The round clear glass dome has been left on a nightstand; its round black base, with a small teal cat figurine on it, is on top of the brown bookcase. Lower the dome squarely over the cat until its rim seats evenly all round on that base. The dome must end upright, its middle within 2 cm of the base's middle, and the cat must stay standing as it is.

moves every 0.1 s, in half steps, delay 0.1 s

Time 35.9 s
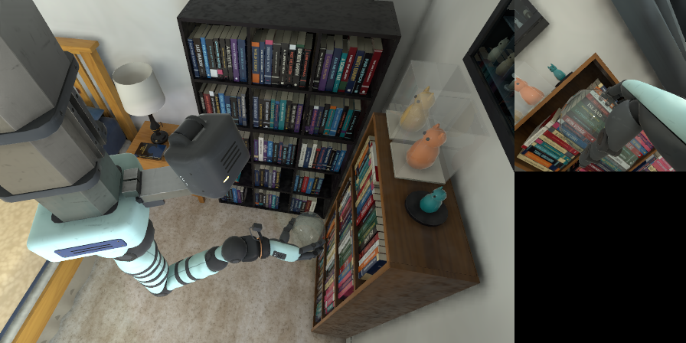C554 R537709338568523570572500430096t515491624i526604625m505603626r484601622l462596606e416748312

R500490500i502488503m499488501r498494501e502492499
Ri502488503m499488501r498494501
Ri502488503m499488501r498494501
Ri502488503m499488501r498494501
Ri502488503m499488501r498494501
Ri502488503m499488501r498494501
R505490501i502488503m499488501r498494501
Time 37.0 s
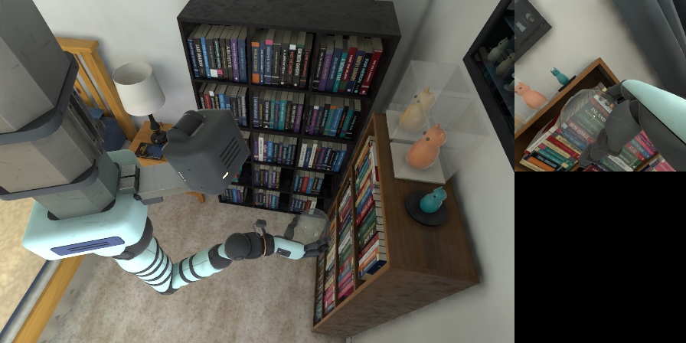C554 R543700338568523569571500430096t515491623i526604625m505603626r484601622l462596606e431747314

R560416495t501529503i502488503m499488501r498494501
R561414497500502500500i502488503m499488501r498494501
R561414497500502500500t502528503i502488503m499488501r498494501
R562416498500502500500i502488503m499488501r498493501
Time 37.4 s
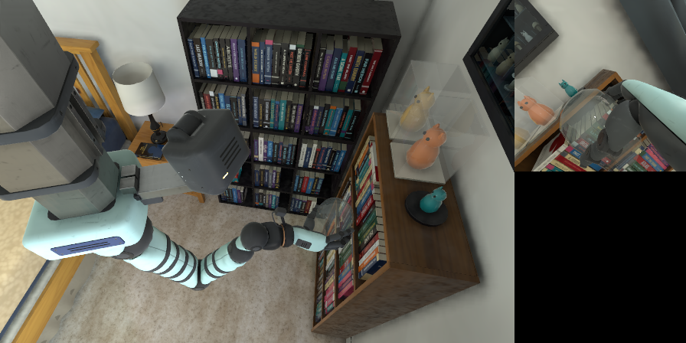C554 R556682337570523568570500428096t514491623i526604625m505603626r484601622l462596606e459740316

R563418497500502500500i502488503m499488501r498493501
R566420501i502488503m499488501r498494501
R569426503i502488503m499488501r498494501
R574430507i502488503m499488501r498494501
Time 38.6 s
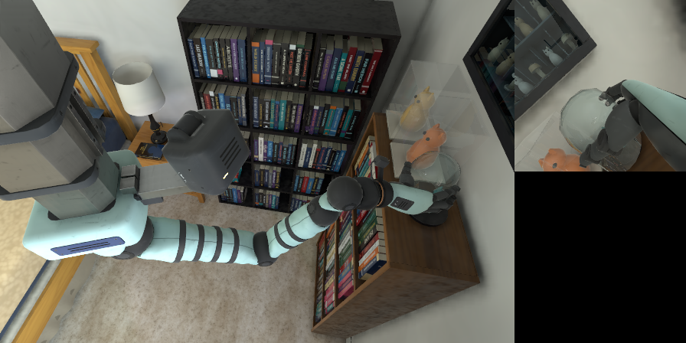C554 R608641343569523568570501429096t515491623i526604625m505603626r484601622l462596606e506697322

R575500509i502488503m499488501r498493501
R554500505i502488503m499488501r498493501
R525504504i502488503m499488501r498493501
Ri502488503m499488501r498493501
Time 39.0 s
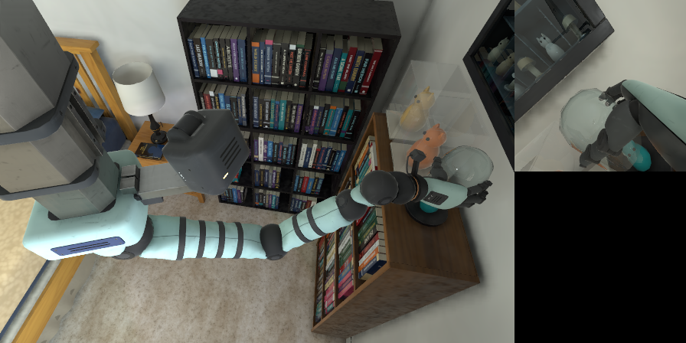C554 R623640345569523569570502429096t515491623i526604625m505603626r484601622l462596606e510689323

Rt502528503i502488503m499488501r498493501
Ri502488503m499488501r498493501
R498506497i502488503m499488501r498493501
R489524493i502488503m499488501r498493501
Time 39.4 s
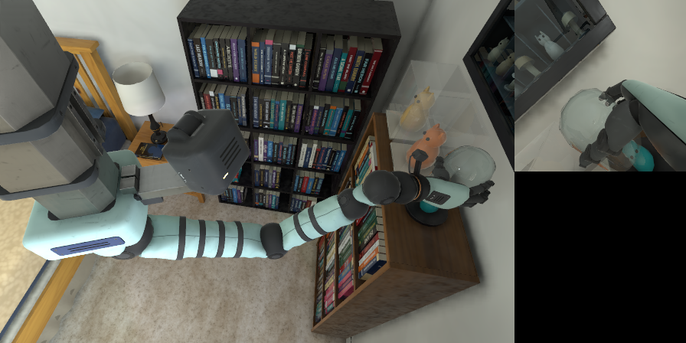C554 R623641345569523568570501429096t515491623i526604625m505603626r484600622l462596606e509690323

R485542490500502500500i502488503m499488501r498493501
R490558494i502488503m499488501r498493501
R498564501i502488503m499488501r498493501
R500562500i503488503m499488501r498493501
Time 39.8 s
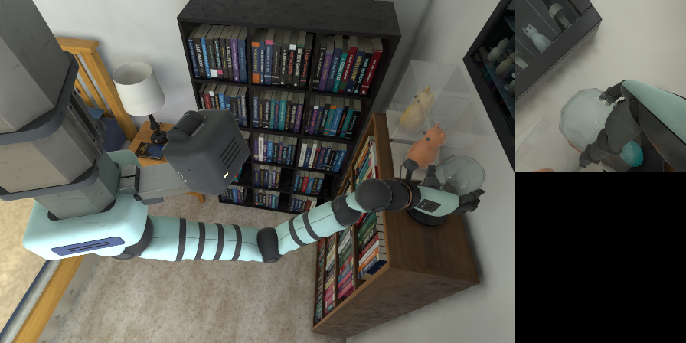C554 R621651344570523568569501428096t515490623i526604625m505603626r484600622l462596606e505699322

R500552500i503488503m499488501r498493501
R500542500i503488503m499488501r498493501
R500532500i503488503m499488501r498493501
R500522500t501527503i503488503m499488501r498493501
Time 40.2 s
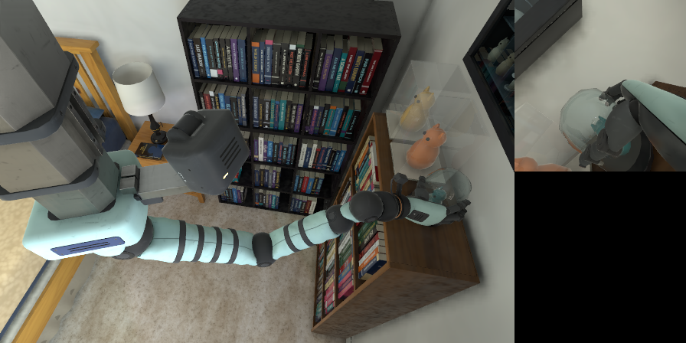C554 R621662344570523568569501428096t515490623i526604625m505603626r484600622l462596606e501705322

R502514499i503488503m499488501r498493501
R502512499i503488503m499488501r498493501
R500512500i503488503m499488501r498493501
Ri503488503m499488501r498493501
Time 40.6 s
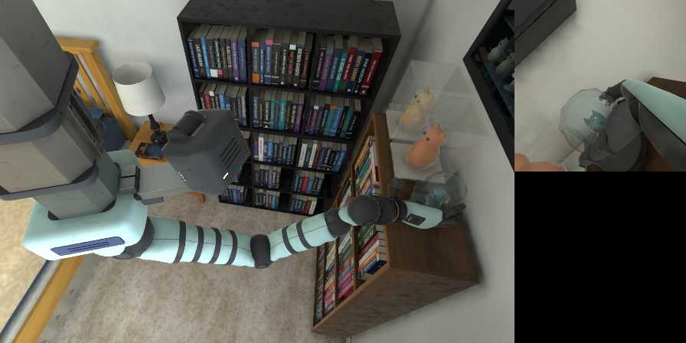C554 R621665344570523568569501428096t515490623i526604625m505603626r484600622l462596606e500707322

Ri503488503m499488501r498493501
Ri503488503m499488501r498493501
Ri503488503m499488501r498493501
Rt500516503i502493502m499493501r499496501l500501500
Rt500503500i500499500m500499500r500499500
Rt500499500i500501500m500501500r500501500
hold
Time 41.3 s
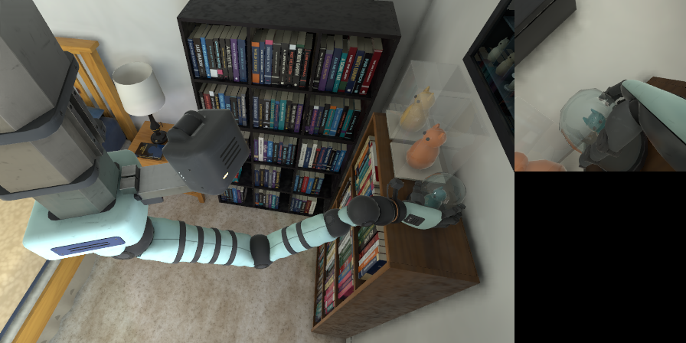C554 R621666344570523568569501428096t515489623i526604625m505603626r484601622l461597606e500707322

Ri500501500m500501500r500501500l500501500
Rt500501500i500501500m500501500r500502500l500501499
Rt500498500i500503499m500504499r500504500l499503498
Rt500494497i501509495m500508496r499508498l498508495
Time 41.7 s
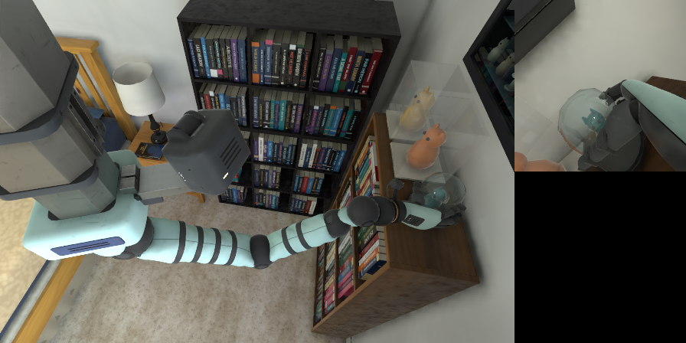C554 R621666344570523568569501428096t515487623i526607624m505605626r484602622l462596606e500707322

Rt500490495i501510494m500511494r499510495l497514491
Rt499487492i501508493m500510493
Rt500487493i501508494m500510494r499510494l497513491
Rt500495497m500505496
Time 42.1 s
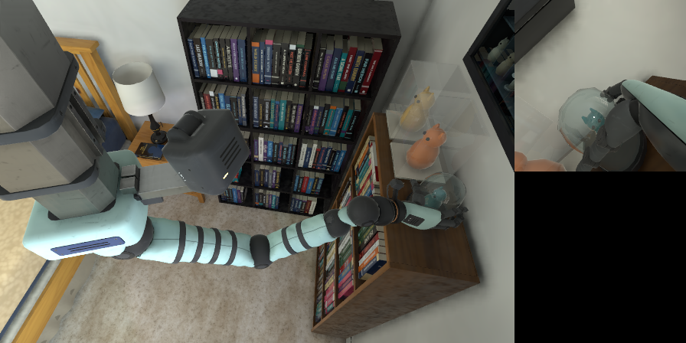C554 R621666344570523568569501428096t515475616i527615620m505616619r483613618l459606601e500707322

R494498494t500501501i500503498m500502499
R477496477r500502498
R455494459i500499500r500501499
R434492451498502501500
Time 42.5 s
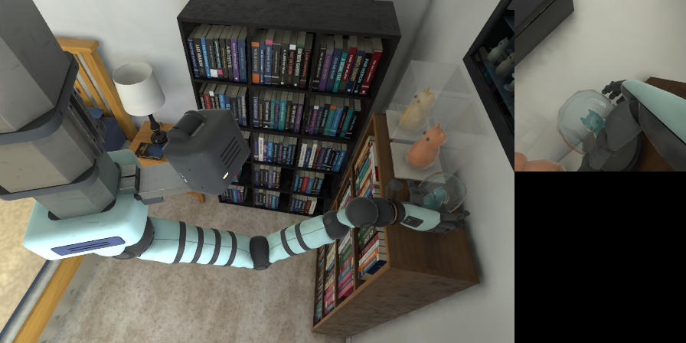C554 R617665340570523568569501428096t515474617i527619616m505620617r483619614l458614595e498710318

R421486449499506498500t500499500
R414484453499508498500
R417486458500508500500
R431488469500506500500
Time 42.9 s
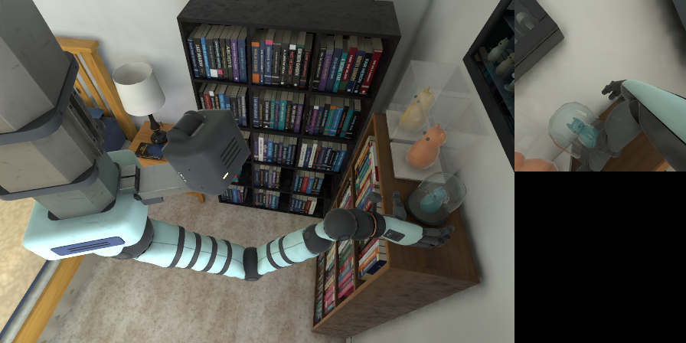C554 R600662329574523564565501424096t515474617i527618616m505620617r483619614l458614595e491718314

R450492478500504500500
R476494491
hold
hold
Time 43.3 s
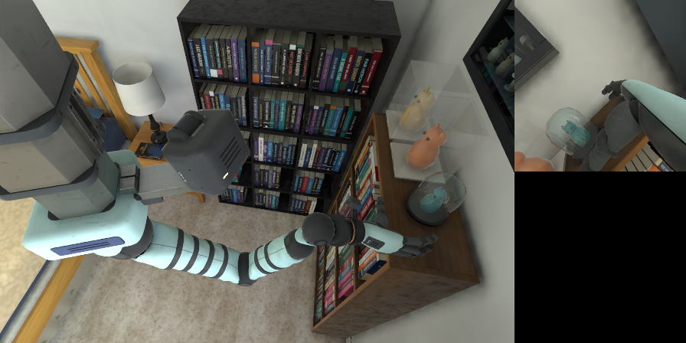C554 R591661325575523562563501423096t515474617i527618616m505620617r483619614l458614595e489721313

hold
hold
hold
hold
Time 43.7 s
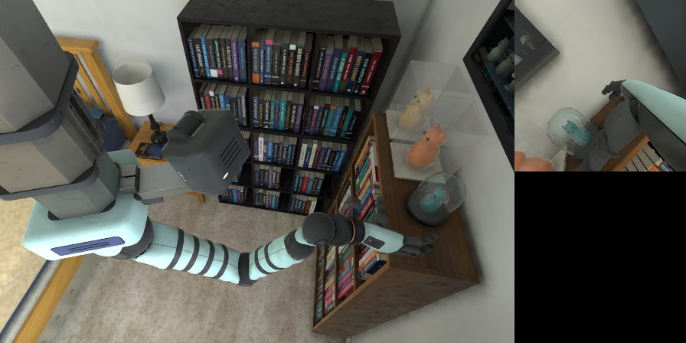C554 R591661325575523562563501423096t515474617i527618616m505620617r483619614l458614595e489721313

hold
hold
hold
hold
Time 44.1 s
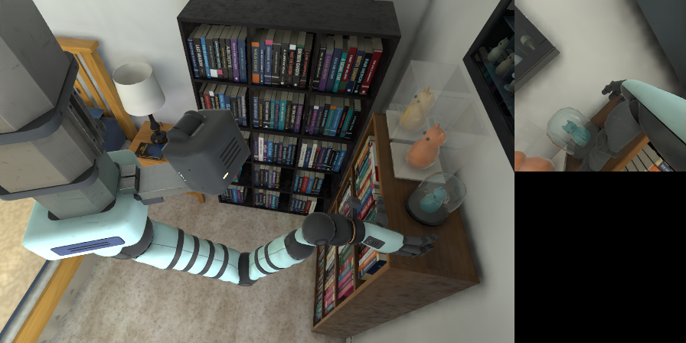C554 R591661325575523562563501423096t515474617i527618616m505620617r483619614l458614595e489720313

done
